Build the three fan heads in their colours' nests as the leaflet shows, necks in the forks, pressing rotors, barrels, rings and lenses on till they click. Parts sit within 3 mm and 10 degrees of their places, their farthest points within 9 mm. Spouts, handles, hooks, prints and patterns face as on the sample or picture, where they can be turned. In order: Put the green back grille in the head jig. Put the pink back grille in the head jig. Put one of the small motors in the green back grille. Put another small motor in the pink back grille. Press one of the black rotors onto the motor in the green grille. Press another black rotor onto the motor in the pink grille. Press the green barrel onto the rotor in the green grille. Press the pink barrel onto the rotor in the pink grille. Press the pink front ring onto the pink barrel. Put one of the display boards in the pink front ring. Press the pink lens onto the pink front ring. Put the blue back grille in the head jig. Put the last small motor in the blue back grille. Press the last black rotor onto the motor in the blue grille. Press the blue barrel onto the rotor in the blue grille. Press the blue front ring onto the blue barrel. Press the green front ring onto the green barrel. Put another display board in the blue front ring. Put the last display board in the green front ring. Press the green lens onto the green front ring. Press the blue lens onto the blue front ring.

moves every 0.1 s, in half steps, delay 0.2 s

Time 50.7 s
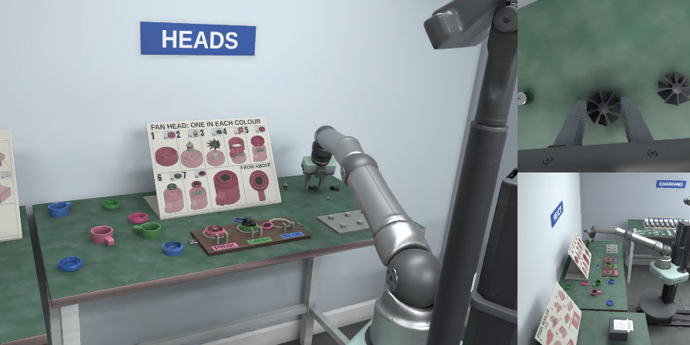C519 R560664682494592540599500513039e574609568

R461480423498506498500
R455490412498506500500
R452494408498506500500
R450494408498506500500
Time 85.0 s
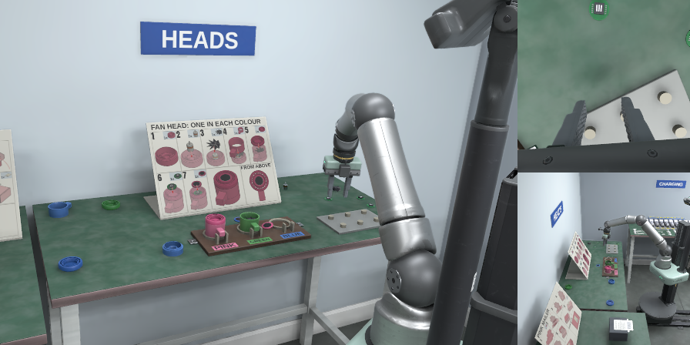C519 R579654636500600510600500504040e572569544

R590514555492516500500
R588516553492516500500
R574520543492514500500
R559524536494510500500
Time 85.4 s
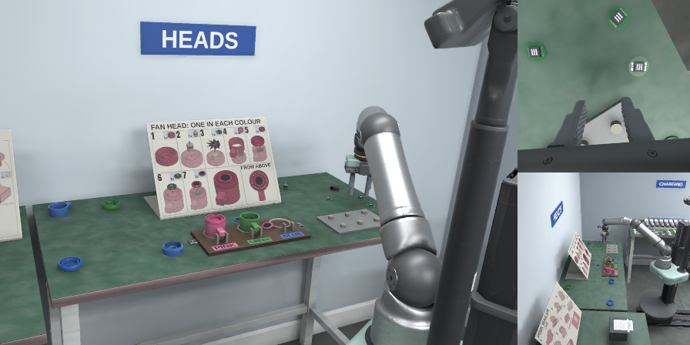C519 R596657647500600504600500493040e579580555

R535522523
R516520509500502500500
R502510504
hold
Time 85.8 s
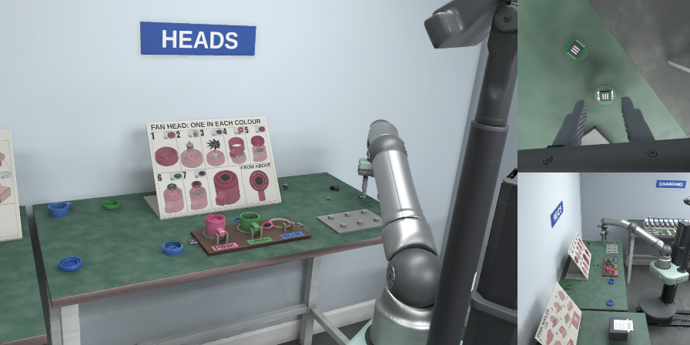C519 R607661653500600500599500487040e589596565

R500500500
hold
hold
hold
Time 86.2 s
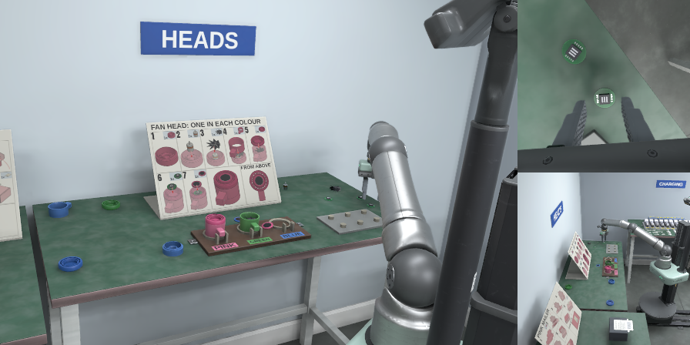C519 R607663653500600500599500486040e590597565

R500514500500502500487
R500526500
R500526500
R500516500
R500510500
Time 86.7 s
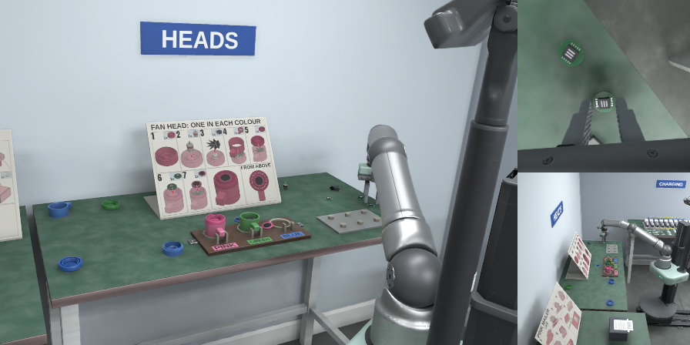C519 R607666653500600500599500485027e589598565

hold
hold
R500498500500500500481
hold
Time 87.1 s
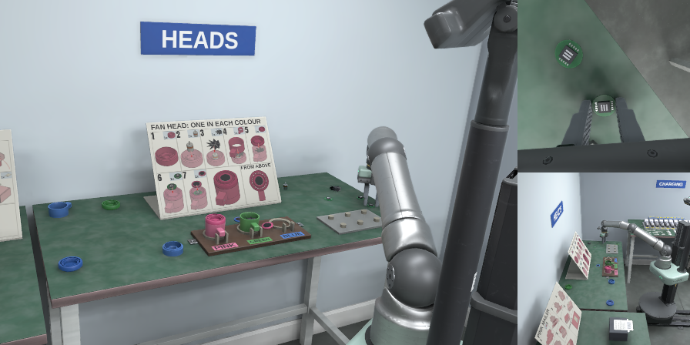C519 R607668653500600500599500486027e589598566

hold
hold
R498498498
R490484492500502500496
R475470485500506500504
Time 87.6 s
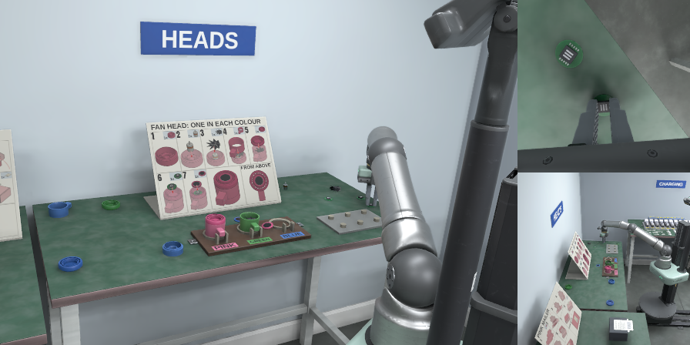C519 R607668653500600500599500486013e589598565

R451466470500510500500
R426472455500516500500
R412478447500518500500
R412486445498520500500
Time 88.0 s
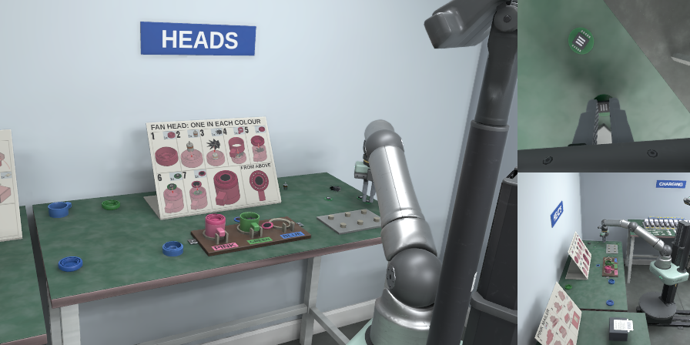C519 R601663650500600500598500481012e585590562

R412488445498520500500
R410488445500520500500
R410488445500518500500e444462450
R410488445500518500500
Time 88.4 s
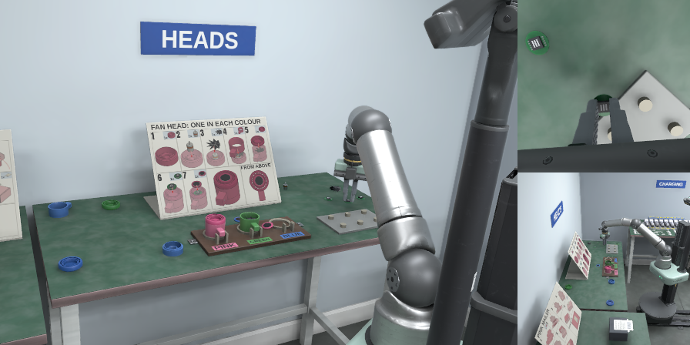C519 R582659638500600500594500467012e572577551

R410488447500520500500
R412486445498520500500
R410488445498518500500
R410488445500518500500
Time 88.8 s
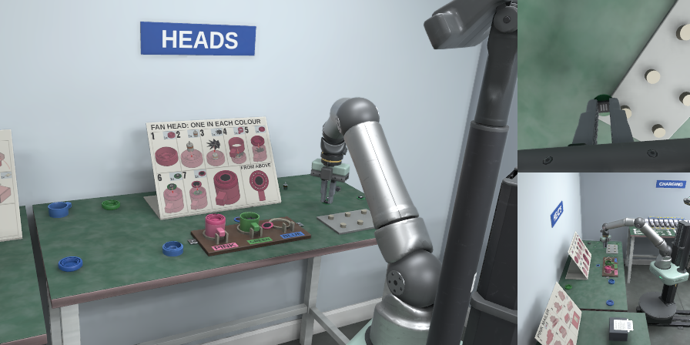C519 R562656626500600501588500453012e561568540

R410488447500520500500
R410488447500520500500
R410488445500518500500
R412488445498518500500
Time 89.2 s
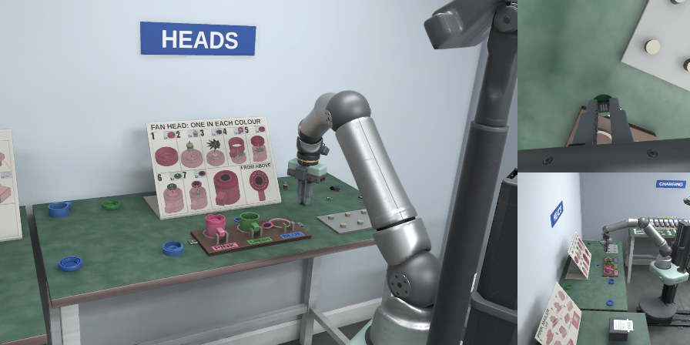C519 R542654613500600500580500441012e553564529

R412488445498520500500
R410488447500520500500
R410488445500518502500
R410488445500518502500
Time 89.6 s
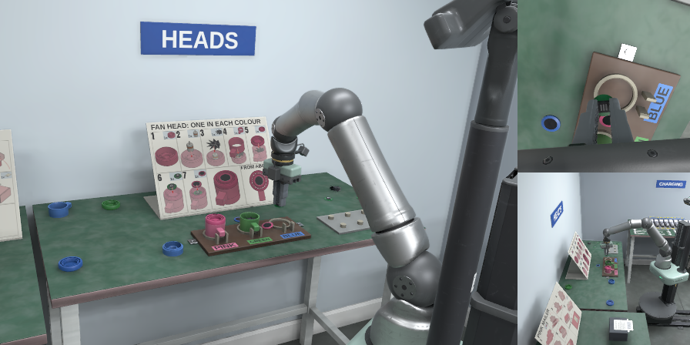C519 R522651601500600500571500429012e546561520

R412488445500520500500
R410490445500520500500
R412490447500520500500
R414490449500518500500
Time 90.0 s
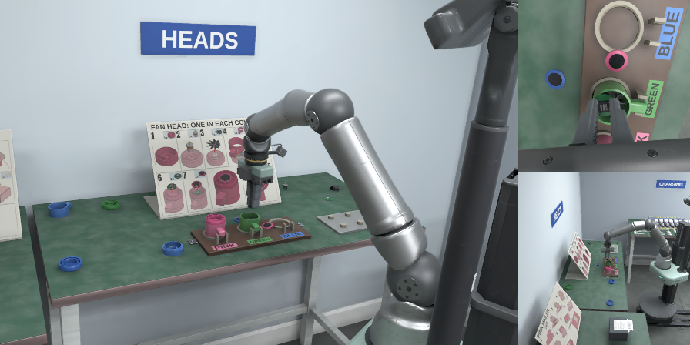C519 R502648589500600500559500420012e540561512

R426500455498516500500
R441508464498512500500
R463514479500508502500
R484516489
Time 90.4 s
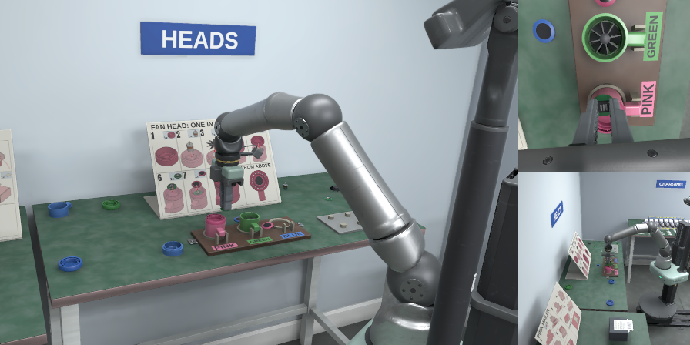C519 R483647577501600500547499412012e531564505

R498512498
hold
hold
hold
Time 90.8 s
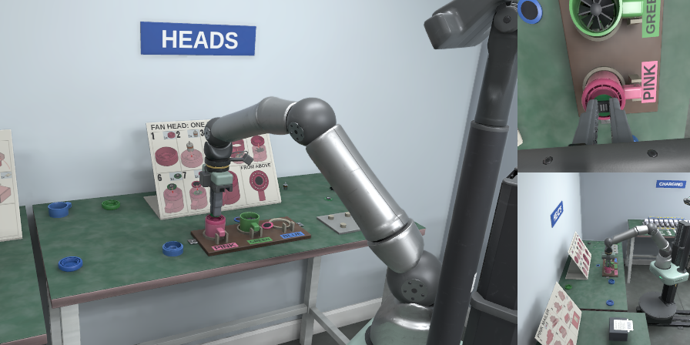C519 R479650575500600500544500410012e530565505

R500504500500502500500
R500510500
R500510500
R500508500
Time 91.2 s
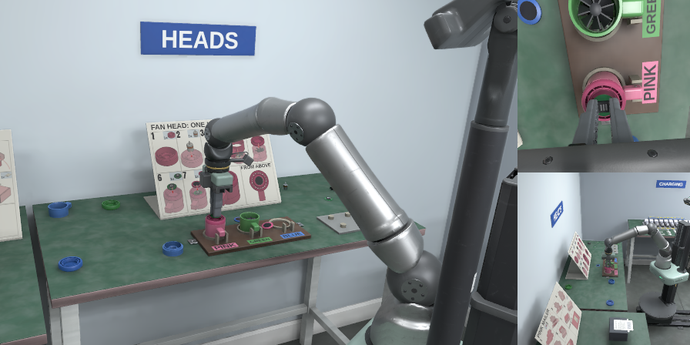C519 R479650575500600500544500410012e530565505

hold
hold
hold
R500500500500500500510
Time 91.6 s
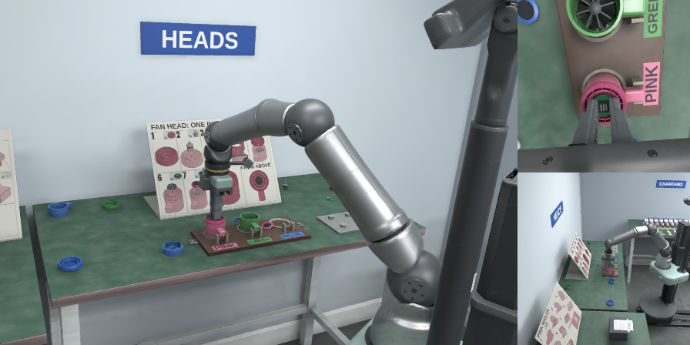C519 R479652575500600500544500410012e530565505

R500500500500500500507
hold
hold
R506492502500498498500
R518476507502496496500
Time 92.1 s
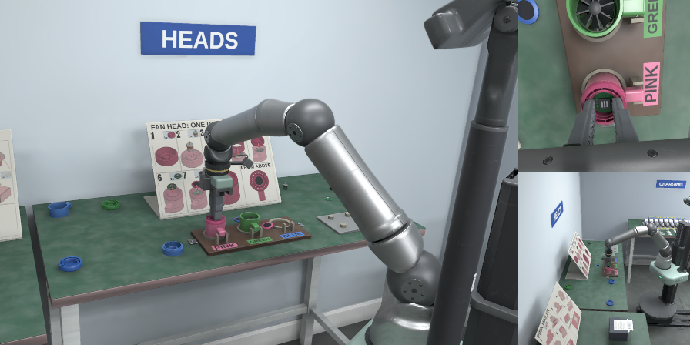C519 R479652575500600500544500410019e530565505

R541472520504488492500
R569480533504478488500
R590492543505470484528
R598498544507468482500
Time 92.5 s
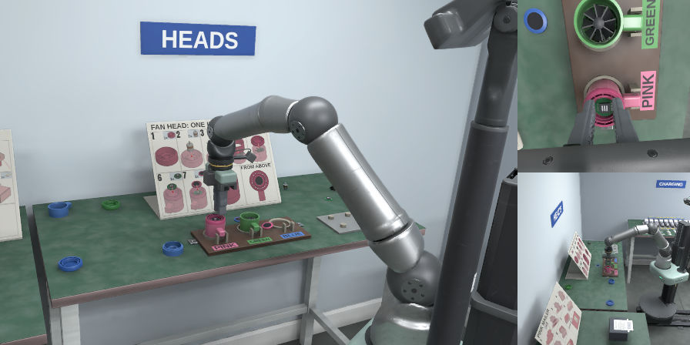C519 R484648577503600501548500412019e532564505

R594508542507470482500
R592518543507472484500
R577532537507476486500e504496504
R553544524506484492500e494504504
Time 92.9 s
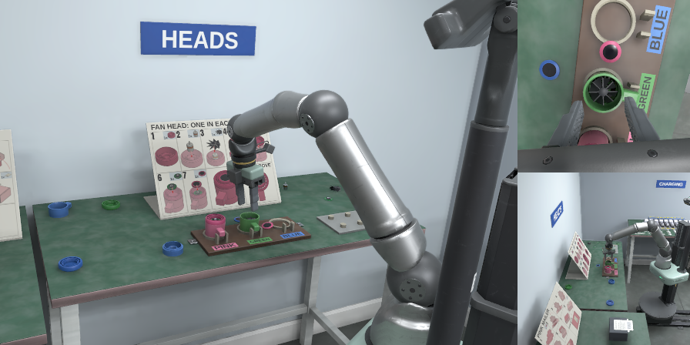C519 R504648586514599508566496425047e537560507

R526546511504490496500e490508506
R510534506e492510506
R500520502e494506504
R500508500e498502502
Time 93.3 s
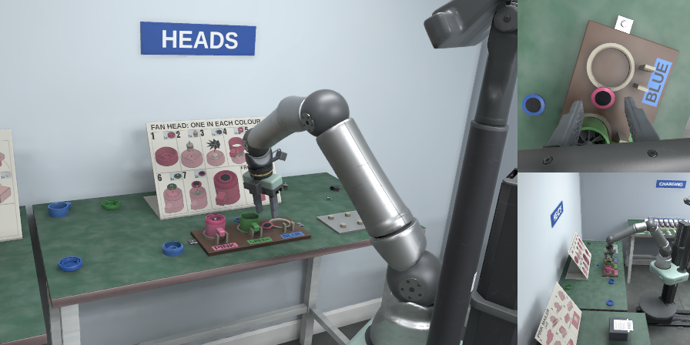C519 R517657592520597515576494435047e537561509

hold
hold
hold
R498498500502500500500
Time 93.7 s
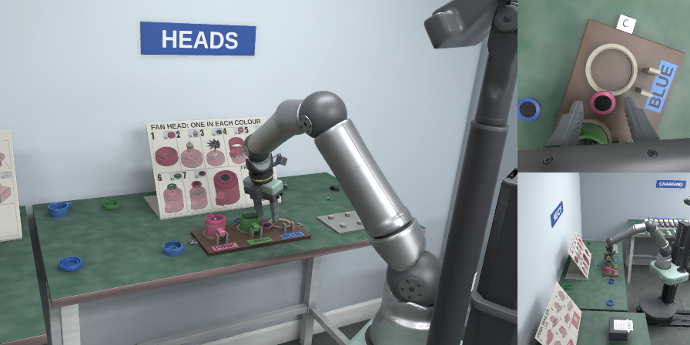C519 R517659592520597515576494435047e536562509

hold
R500500498502498500500
hold
hold
hold
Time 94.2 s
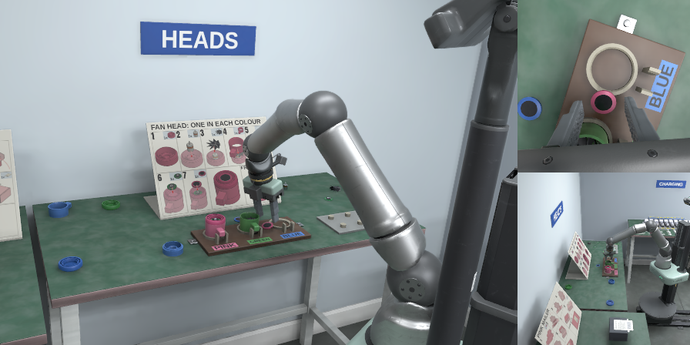C519 R517659592520597516576495435047e536561508

hold
R498500500498500498500
hold
hold
hold
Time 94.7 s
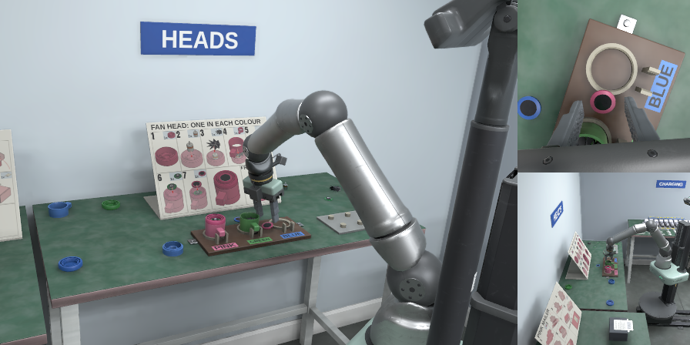C519 R516659592520597516576494436047e536562508

hold
R502500500500498498500
hold
hold
R498516500500498502500
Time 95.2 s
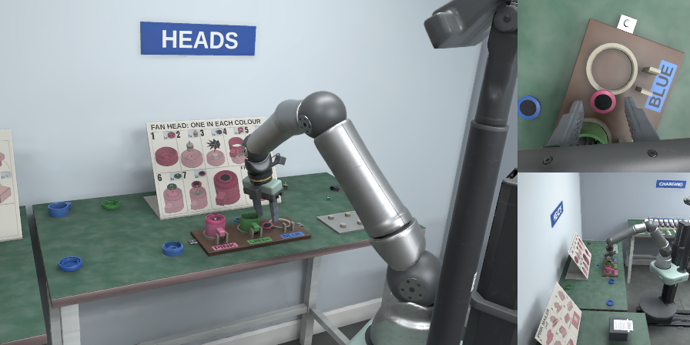C519 R517659592521597516577494436047e536562508

R498528498
R500528500500500502500
R502520500
hold
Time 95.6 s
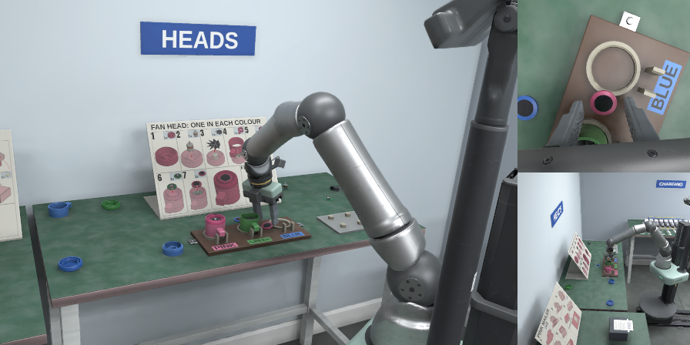C519 R516662592520597516578494437047e535562509

R500502500
R500500500500500500480
hold
hold
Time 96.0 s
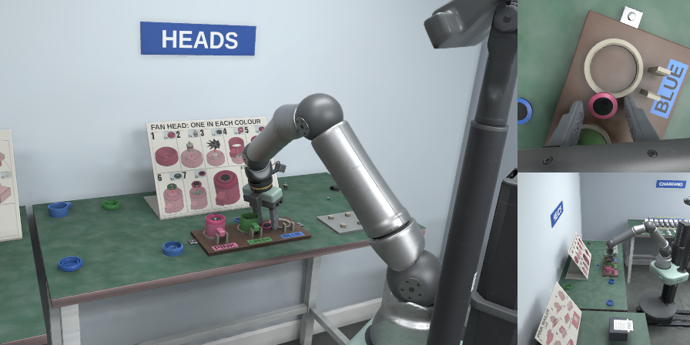C519 R517664592520597516577495437047e535563510

hold
hold
R500500500500500500494
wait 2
R498478500
R496454500500498500500
R488430494498490502500
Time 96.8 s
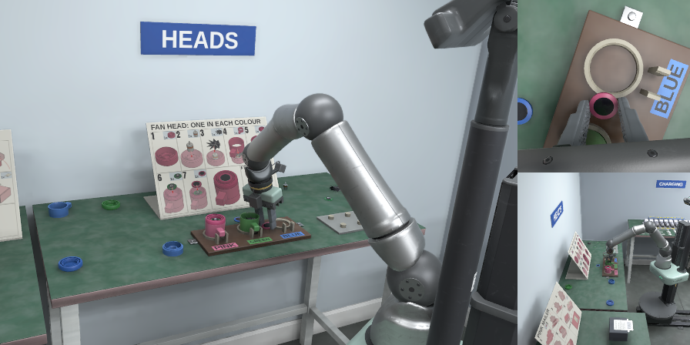C519 R517664592520597516577494437032e535563509

R476422489496484504500
R461440481494476506500
R449470476492468506500
R445488476492466506500
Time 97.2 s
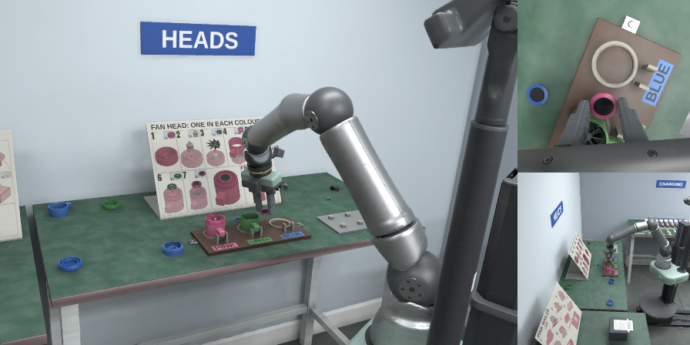C519 R514651591517597516582495442032e540558506

R447496476492466506500
R447498476490466506500
R445498476490466504500
R445500474490466504500
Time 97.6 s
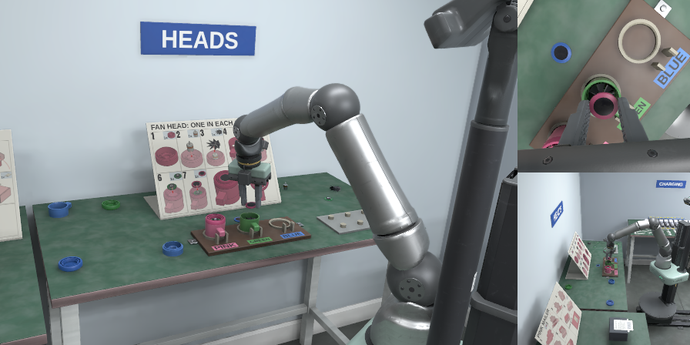C519 R502646586509599513594497465032e542557506

R445500474490466504500
R447500476490466504500
R449502476490468502500
R455508480492472502500
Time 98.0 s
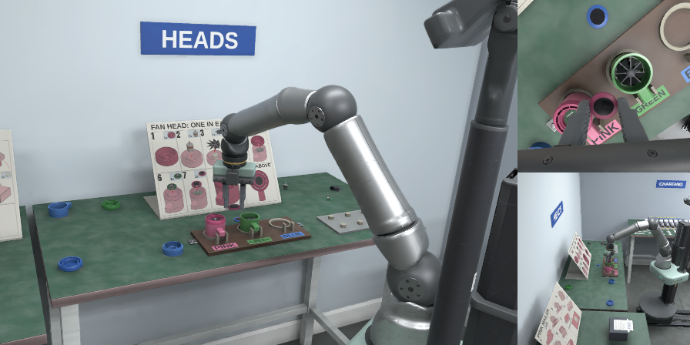C519 R490646580503600507600498491032e540558507

R463514483494478502500
R478518491496486500500
R490518494498494500500
R498512498
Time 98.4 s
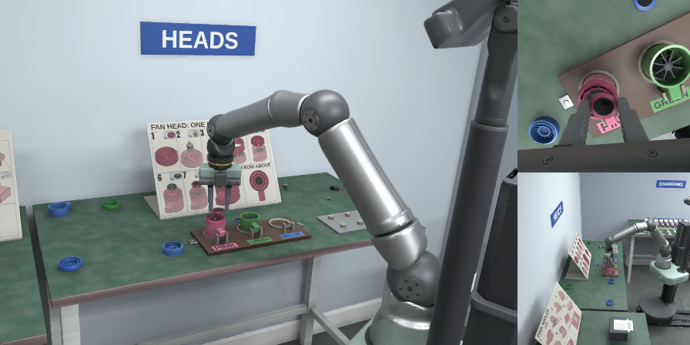C519 R480648575500600502599500512032e537561510

hold
hold
hold
R500506500
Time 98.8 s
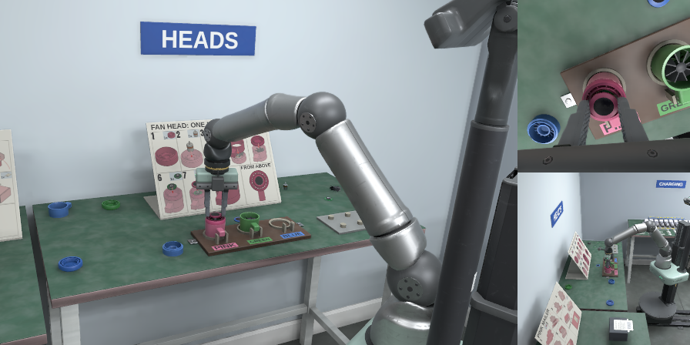C519 R479650575500600501599500515032e536562510

R502512500498500502510
R502510500498500502508
hold
hold
R500498500
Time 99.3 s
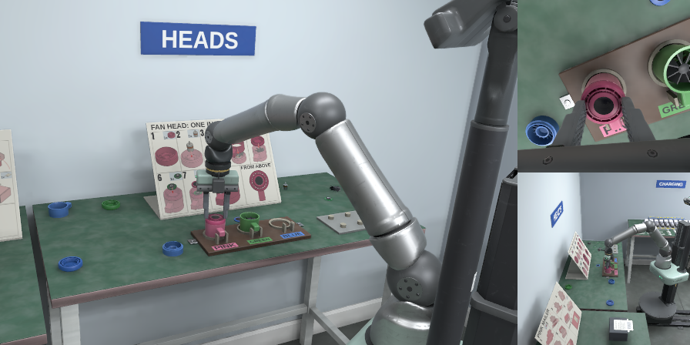C519 R479652575499600500599501515040e536563511

R500494500
R500490500500500498500
hold
hold
